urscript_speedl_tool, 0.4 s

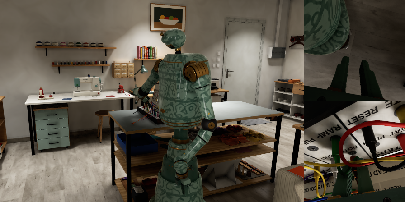R 2 527 2288, 66 75 8, -13 0 99, 10. L 212 850 1331, 18 98 7, 39 0 -92, 20. Base. Camera 1404, 0 20 98, 100 -1 0

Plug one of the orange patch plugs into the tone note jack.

speedl(in_tool([0.014, 0.000, 0.018, 0.00, 0.00, 0.00]), a=5) # right
rq_move(255) # right
speedl(in_tool([0.000, 0.000, 0.000, 0.00, 0.00, 0.00]), a=5) # left
rq_move(209) # left
set_base([0.000, 0.000, 0.000])
